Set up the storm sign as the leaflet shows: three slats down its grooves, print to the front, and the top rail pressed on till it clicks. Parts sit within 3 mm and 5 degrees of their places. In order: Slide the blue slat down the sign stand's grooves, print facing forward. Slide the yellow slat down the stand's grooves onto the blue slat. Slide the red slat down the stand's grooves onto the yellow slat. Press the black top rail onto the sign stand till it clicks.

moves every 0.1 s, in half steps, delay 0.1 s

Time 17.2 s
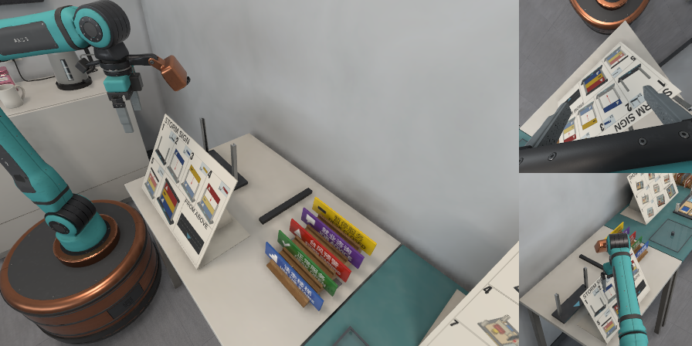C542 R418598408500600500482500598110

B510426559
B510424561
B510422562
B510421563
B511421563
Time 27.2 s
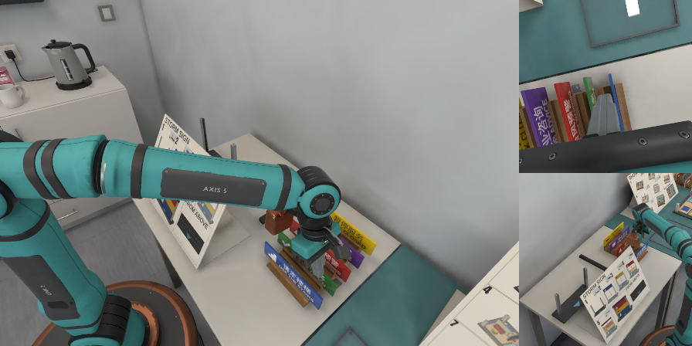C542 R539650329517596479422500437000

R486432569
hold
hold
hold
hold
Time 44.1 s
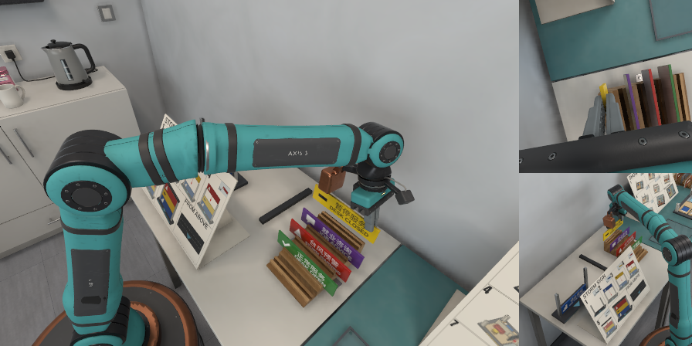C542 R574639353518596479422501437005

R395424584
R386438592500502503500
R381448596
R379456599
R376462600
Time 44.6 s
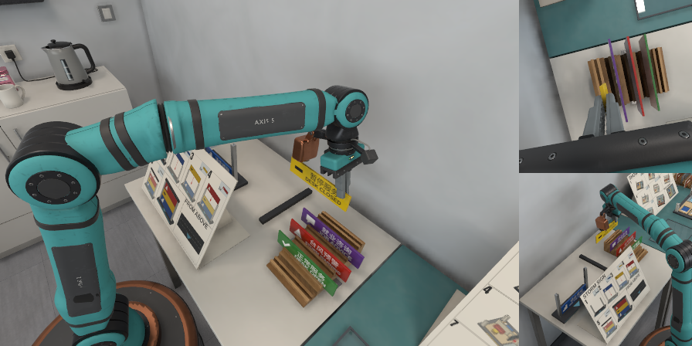C542 R555626370517596478422500438005

R375466602
R375472602503500502500
R375474602
R375478602
R374480604
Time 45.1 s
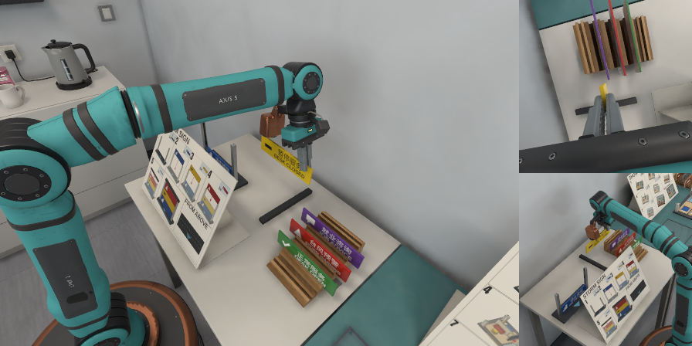C542 R533620389517596479422500438005

R374484604503502502500
R373486605
R375488607
R375490607
R376492606
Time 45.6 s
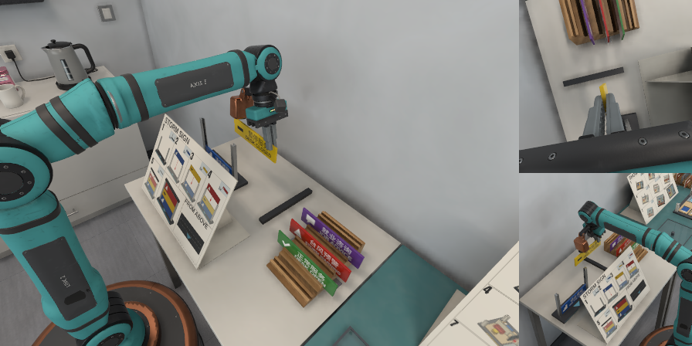C542 R510617408516597480421500438005

R375496604
R376500603503500502500
R385504597
R398506586
R417512571
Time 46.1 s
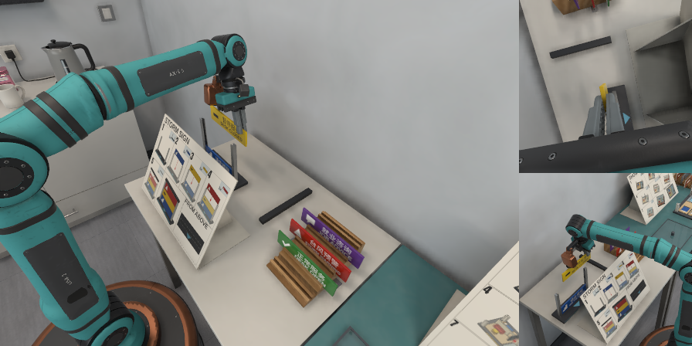C542 R487617427516597480421500438005

R436514555
R458512534
hold
hold
hold
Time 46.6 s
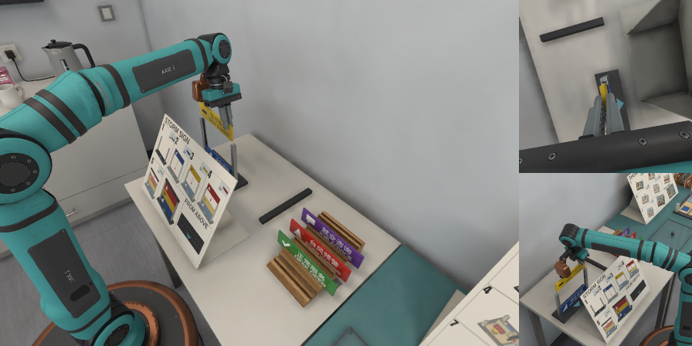C542 R477619436515597481421500438005

hold
hold
hold
R501498498
R501500498
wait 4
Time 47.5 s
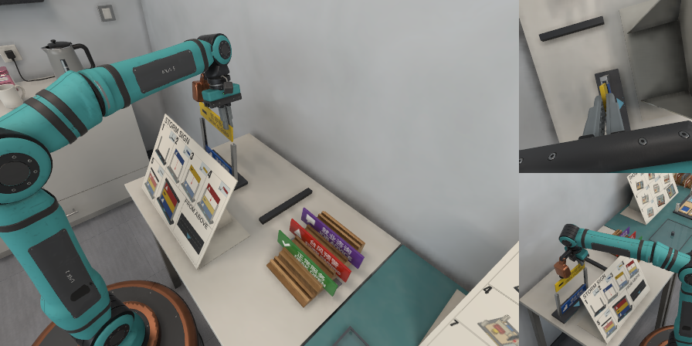C542 R478620436515597481421500438005

R500504497
R500510497
R502516497
R501516498
R501514496
R501512496
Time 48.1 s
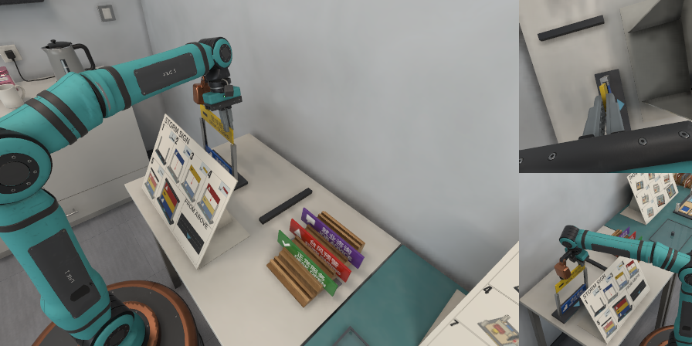C542 R478622436515597481421500438005

R501514496
R500518497
R497526500497500498500
R496536502495500496500
R496558502
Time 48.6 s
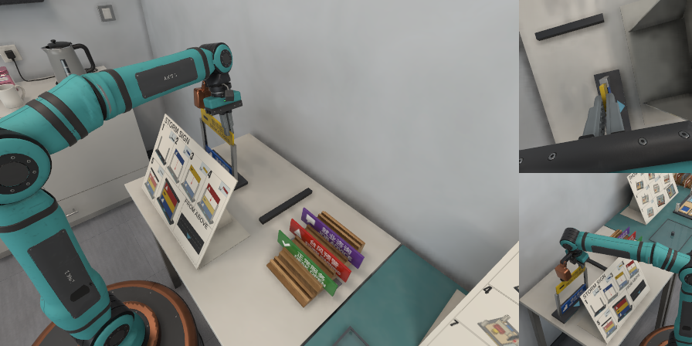C542 R478626436515597480421500438005

R497584500
R498608499
R498618499
R498608499501500498500
R498588499
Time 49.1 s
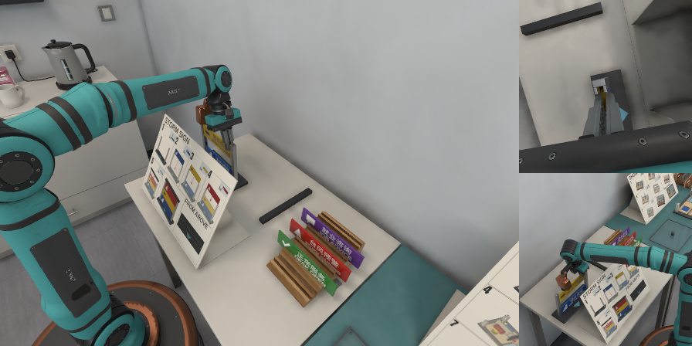C542 R478643436516596478421500439005

R498558499
R498532499500500500527
hold
R500504497
hold
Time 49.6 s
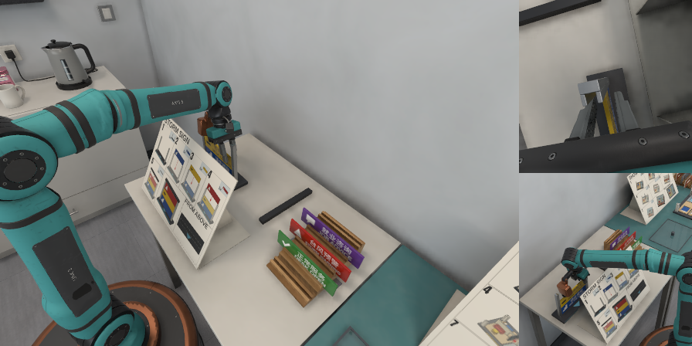C542 R478653436517596478421500439032

hold
R498498499
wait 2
R498476499
R500452497
R500424497
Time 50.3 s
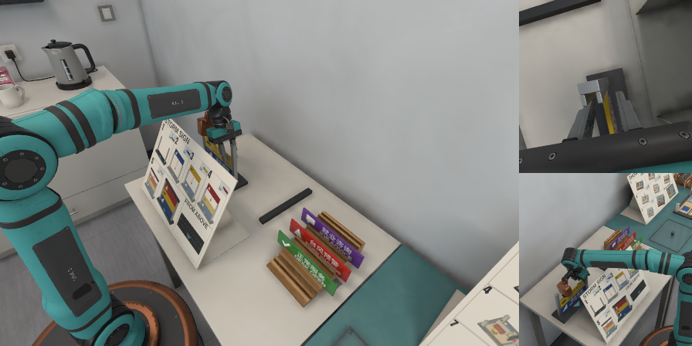C542 R478652436517596478421500439032

R500408497
R501396496
R507392487
R525392466
R544402438
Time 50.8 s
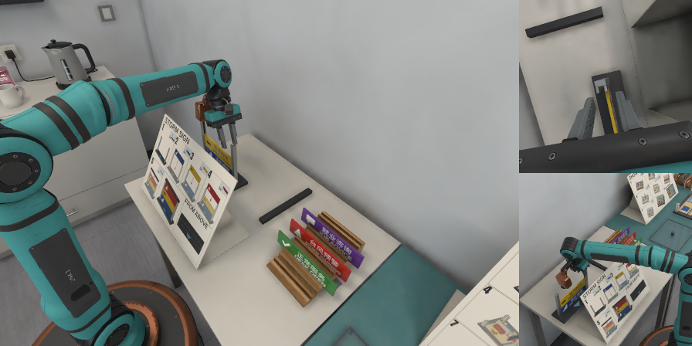C542 R478635436517596478421500439032

R566426412
R580456392
R590484382
R593502377
R594512376
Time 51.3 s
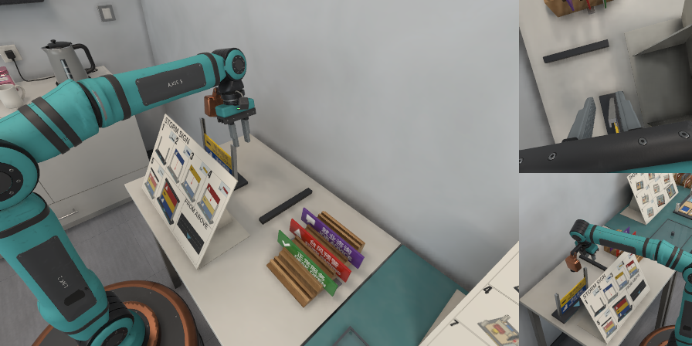C542 R491625419516596479421500439032

R594520376498498499500
R595524378
R595526379
R595526379
R594528378
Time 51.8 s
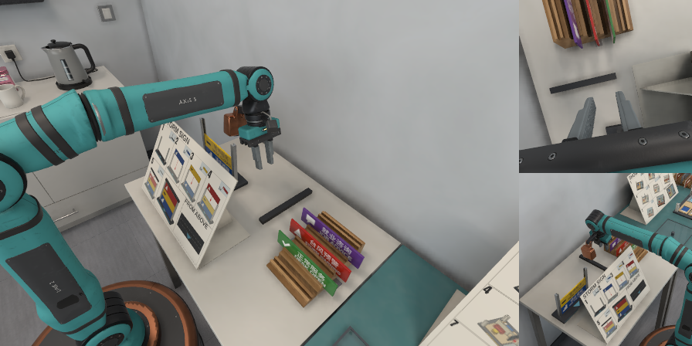C542 R509628396516596479422500438032

R594528378
R594528378
R596526379
R596526379
R596526379
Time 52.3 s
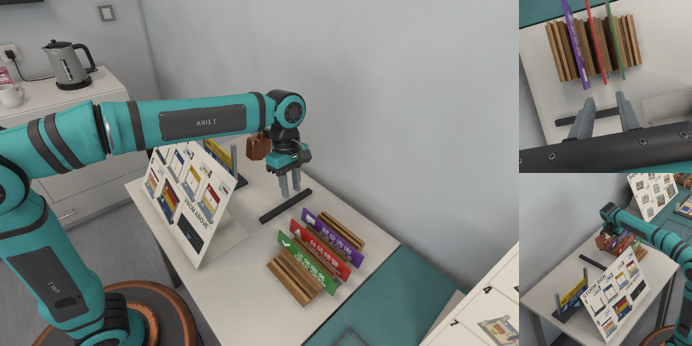C542 R527634374516596479422500438032

R596524379
R596524379
R596522379500498497500
R592522384
R588520391
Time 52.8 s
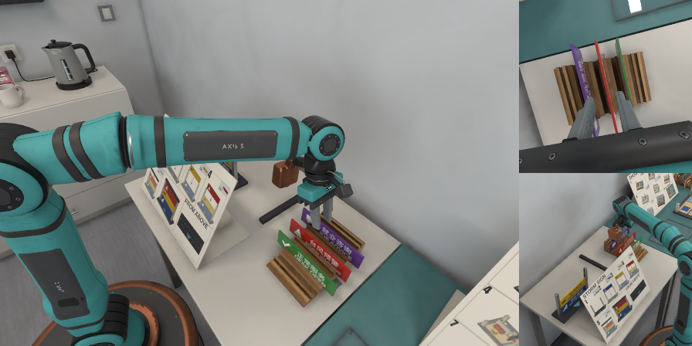C542 R545638352517596479422500438032

R572518409
R555516429
R533510455
hold
hold
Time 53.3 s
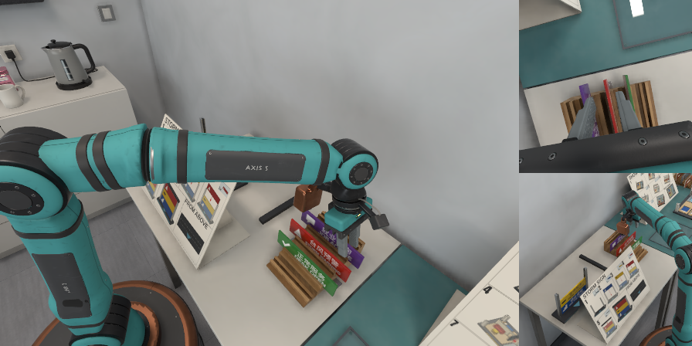C542 R558642337517596479422500437032

hold
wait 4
R496496502
hold
hold
hold
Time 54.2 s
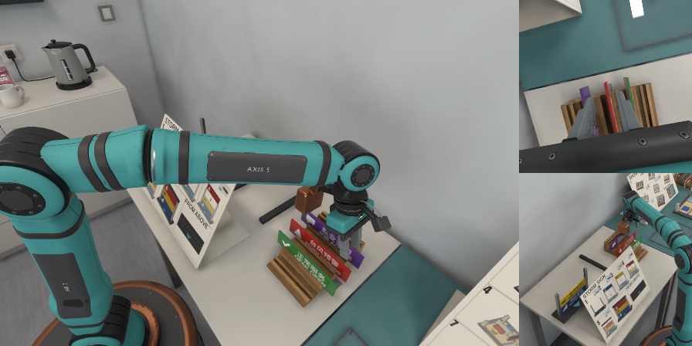C542 R558642336518596479422500437032

hold
R497522500
R497546500
R497572500
R498582499
R497580500
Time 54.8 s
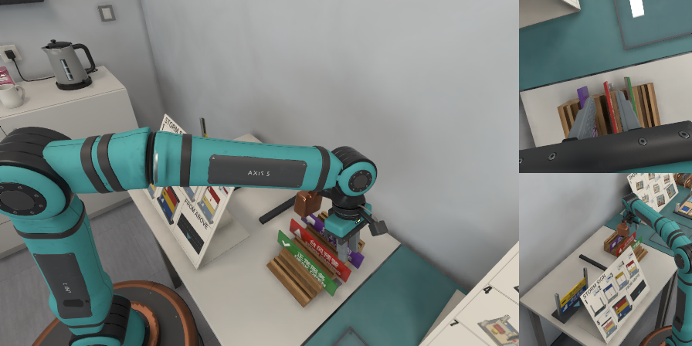C542 R558647337518596479422500437032

R496570499
R496550499
R496530499
R498514499
hold
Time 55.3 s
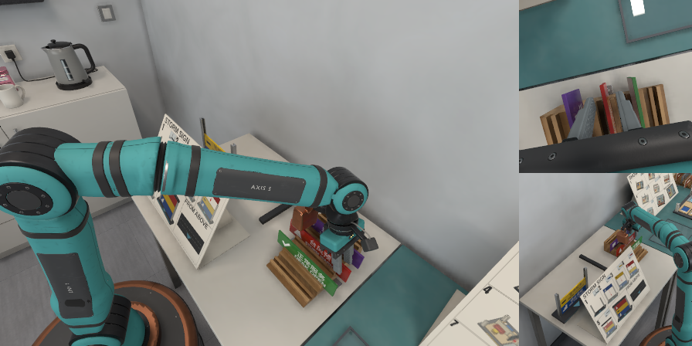C542 R558660337518596479422500437032

hold
R497498500500500500468
hold
hold
hold
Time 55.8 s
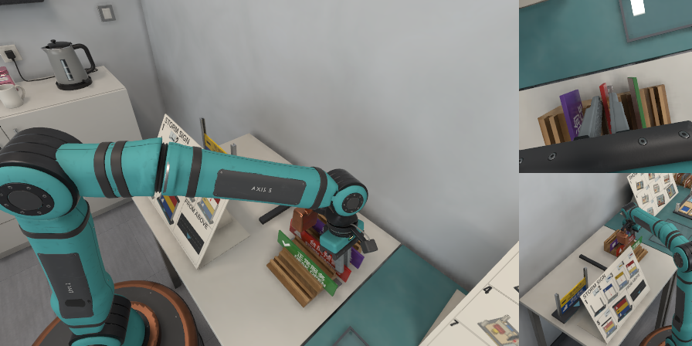C542 R558661337518596479422500437005

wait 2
R498472499
R497448500
R496420502
R488402509
R472392527
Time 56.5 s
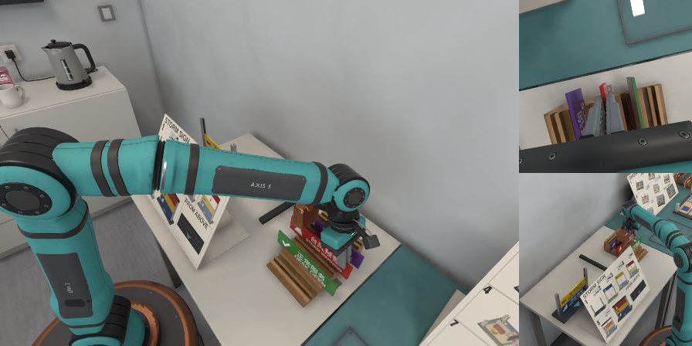C542 R558656337518596479422500437005

R453386550
R433390573502502501500
R420398590
R412412602
R405422609
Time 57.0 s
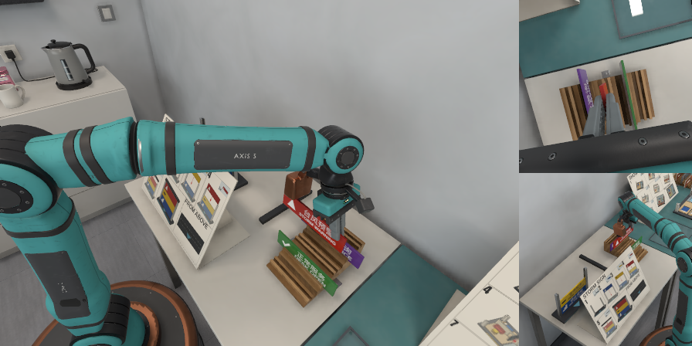C542 R550636346517596479422500438005

R402434614
R399442617
R400450620503500502500
R399456622
R397464623
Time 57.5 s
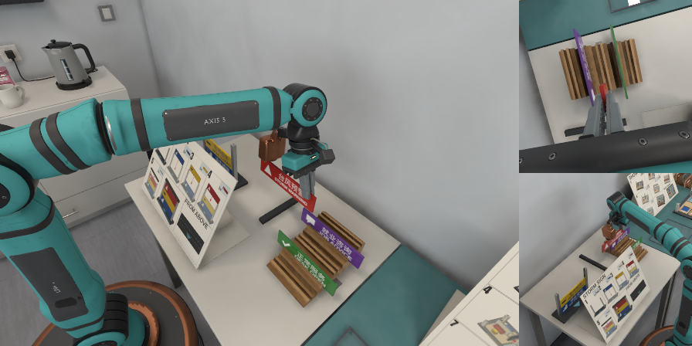C542 R533624367517596479422500438005

R396468625
R395472626
R395478626
R395482629503502502500
R395486629
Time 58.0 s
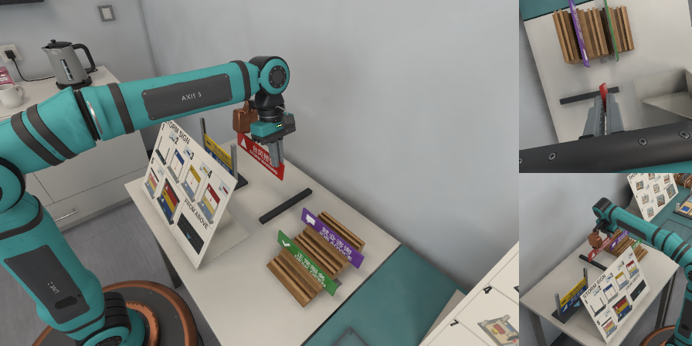C542 R514618390517596479422500438005

R395490629
R396496627
R396500627
R399504627
R405508619
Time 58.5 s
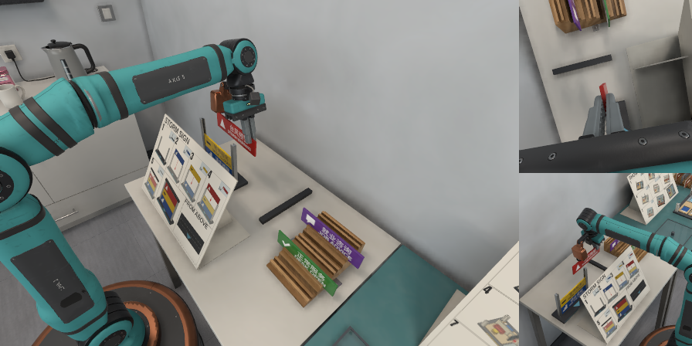C542 R495616414516597480421501439005

R417512605502500504500
R431516586
R446518567
R464516543502500501500
hold
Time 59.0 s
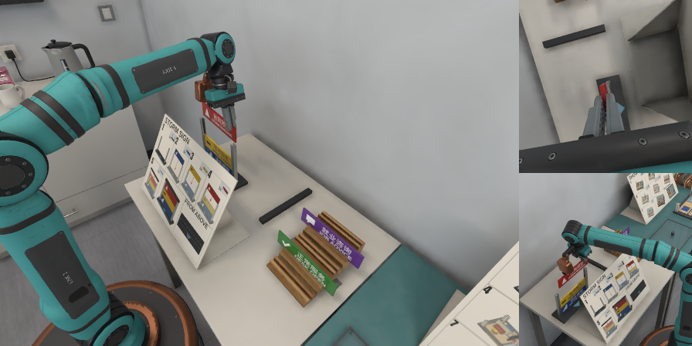C542 R480618433515597480421500439005

hold
hold
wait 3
R501498498
hold
R502498497
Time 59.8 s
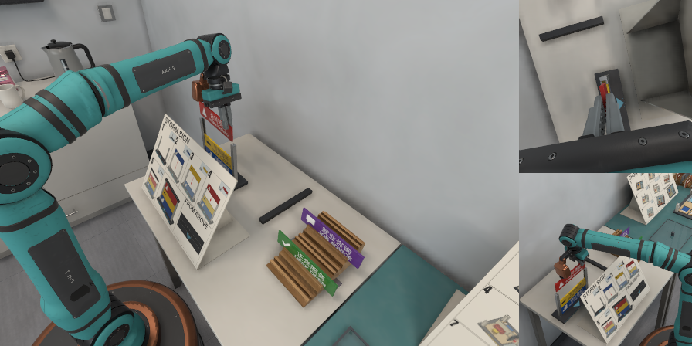C542 R477620436515597481421500438005

hold
R500498497
hold
hold
R498504499
R498510499
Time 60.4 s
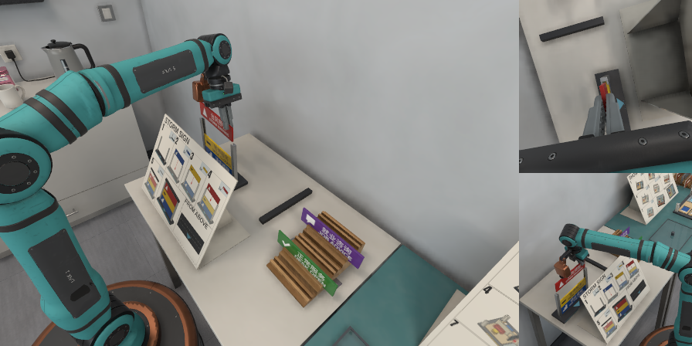C542 R478620436515597481421500438005

R498516499
R500518497
R500516497
R501514496
R501514496
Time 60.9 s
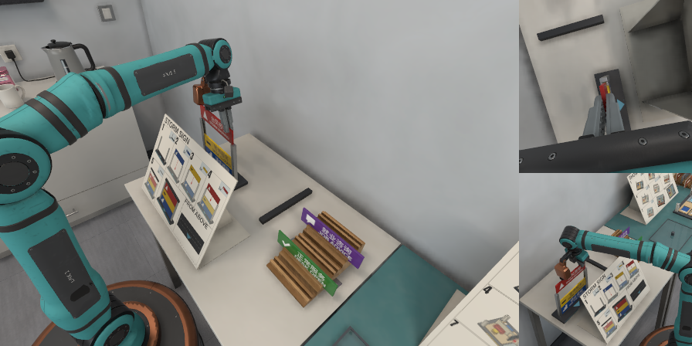C542 R478623436515597481421500438005

R500518497
R498524499497500498500
R496534502495500496500
R496550502
R497564500497500498500
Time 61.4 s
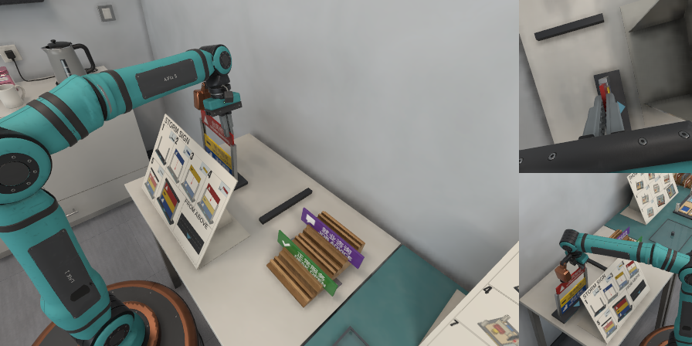C542 R478628436516597479421500439005

R498566499
R498556499
R498540499
R498524499500500500527
hold
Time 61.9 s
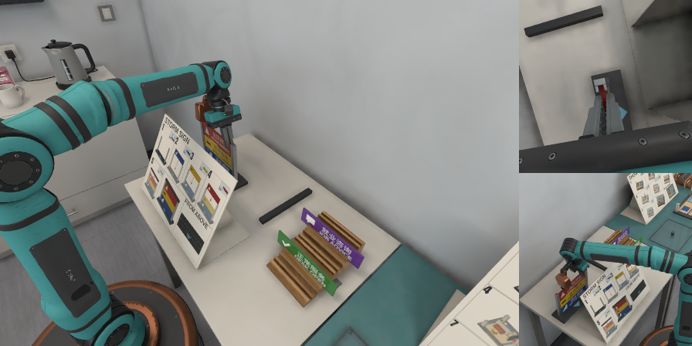C542 R478639436517596478421500439006

hold
hold
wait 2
R500476497
R500454497501502498500
R502436494500508500500
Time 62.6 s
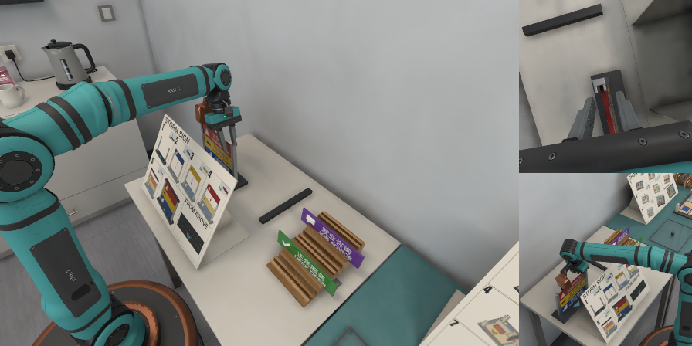C542 R478639436517596478421499439032

R508434489500518500528
R521442478497530500500
R532452466497540501500
R543466456497548501500
R549480452498552499500
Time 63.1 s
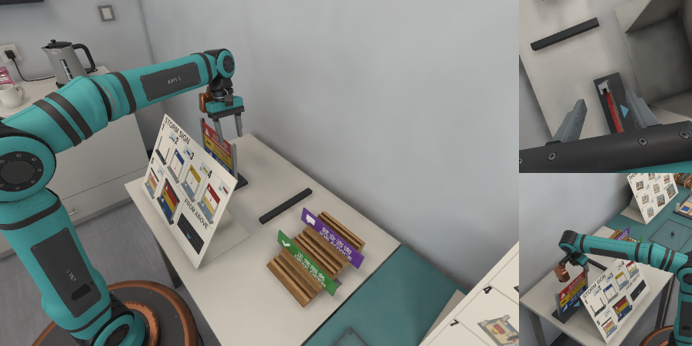C542 R480629434514596476414499449060

R555494448498552499500
R554506448496552499500
R555514450496552499500
R555520451496552499500
R552526452498552500500
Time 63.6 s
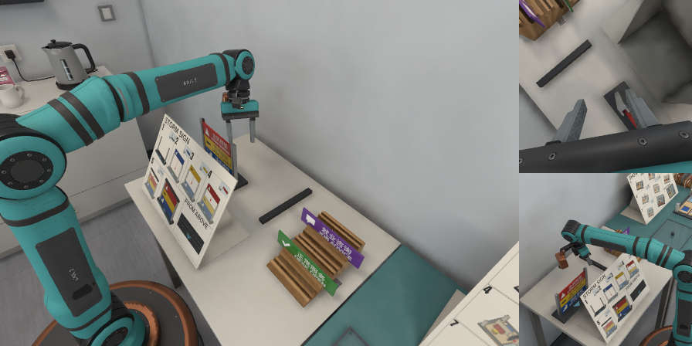C542 R490628425505596471402499480060

R550532452498552500500
R549536453498552500500
R548536456496552500500
R547538458496552500500
R547542459498552500500
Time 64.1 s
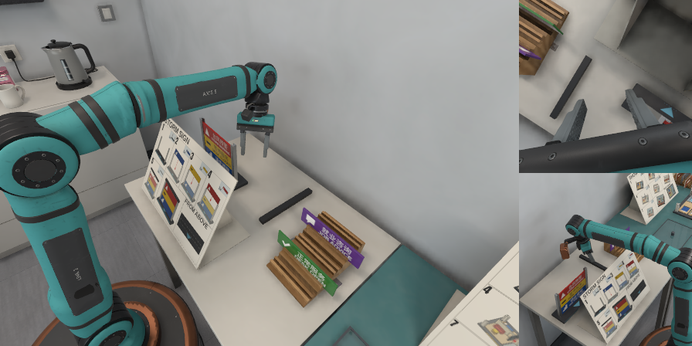C542 R500634416494595470401499514060

R545544459498550499500
R544546460497550499500
R542546461497550499500
R542548464497552499500
R542548464498552501500
